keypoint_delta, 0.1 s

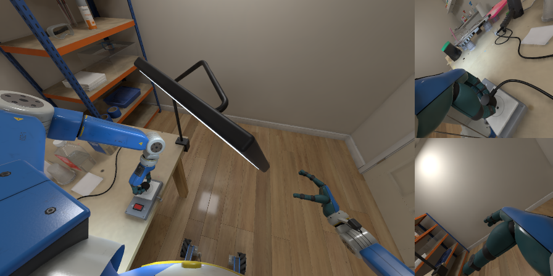R 373 577 274, -83 9 55, 55 -1 83, 96, tips 15 -12 123, 21 106 124, 4 106 125. L -275 626 291, -3 100 3, 53 -1 85, 25, tips 15 -24 125, 22 -65 126, 4 -64 125. Base. Camera 708, 0 74 67, 100 0 0

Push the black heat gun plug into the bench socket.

R500500500 L499503500493500487509500512t503482496i499511496m500504499 B500500500
